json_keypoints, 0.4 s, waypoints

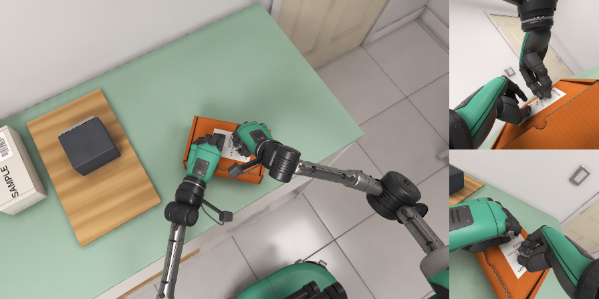R 595 -3 100, 13 13 -98, 98 -14 11, 6, tips 15 37 124, 21 57 126, 4 59 126, -13 57 122, -28 60 109. L 625 40 104, 52 -56 -65, -43 48 -76, 2, tips 16 -36 123, 16 -63 125, 7 -43 74, -10 -40 66, -22 -39 59. Base. Camera 327 197 962, 30 -17 -94, -44 -90 2
{"right": {"points": [579.5, -19.1, 218.0, 582.4, -1.1, 98.7, 608.3, -4.8, 101.6], "thumb": [15.2, 36.5, 124.2], "index": [21.2, 56.9, 125.5], "middle": [3.6, 58.9, 125.8], "ring": [-12.9, 57.3, 121.5], "little": [-27.6, 59.8, 109.4]}, "left": {"points": [562.5, 107.3, 181.2, 619.9, 45.2, 95.4, 629.4, 34.8, 112.1], "thumb": [15.8, -36.3, 122.7], "index": [15.7, -62.9, 125.2], "middle": [6.5, -43.5, 74.0], "ring": [-9.9, -40.2, 65.7], "little": [-21.6, -39.0, 59.2]}, "base": [0.0, 0.0, 0.000]}

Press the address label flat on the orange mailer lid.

{"right": {"points": [572.1, -31.5, 210.2, 573.4, -13.6, 90.9, 598.7, -17.2, 93.4], "thumb": [15.2, 35.7, 124.4], "index": [20.9, 57.6, 125.4], "middle": [3.8, 56.9, 126.1], "ring": [-12.8, 57.1, 121.5], "little": [-27.7, 59.8, 109.4]}, "left": {"points": [572.9, 115.2, 176.0, 628.0, 56.0, 85.9, 642.1, 40.5, 110.5], "thumb": [14.4, -25.5, 125.8], "index": [15.5, -62.6, 125.1], "middle": [6.5, -43.6, 73.6], "ring": [-10.0, -40.8, 64.9], "little": [-21.3, -39.0, 59.3]}, "base": [0.0, -0.2, 0.000]}
